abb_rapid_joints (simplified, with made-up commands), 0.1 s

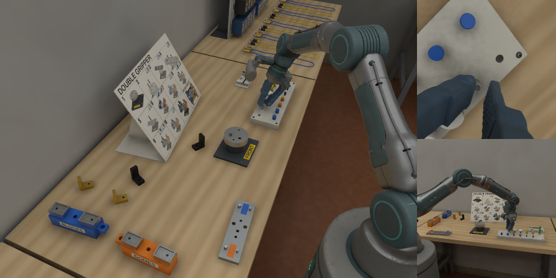R joints 41 52 70 19 59 -4, 599 -402 919, 20 19 -96, 70 66 28, 14. Torso joints 174. Base. Camera 152 609 1695, 42 -61 -67, -81 -59 3
MoveAbsJ [40.9,51.7,69.7,18.9,58.5,-3.9], v10, fine, tool0;
g_MoveTo 14.5;
Set_torso [174.1];
Set_base [0.0,0.0,0.0];

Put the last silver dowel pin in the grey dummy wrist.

MoveAbsJ [40.9,52.1,70.3,19.1,57.2,-4.5], v50, fine, tool0;
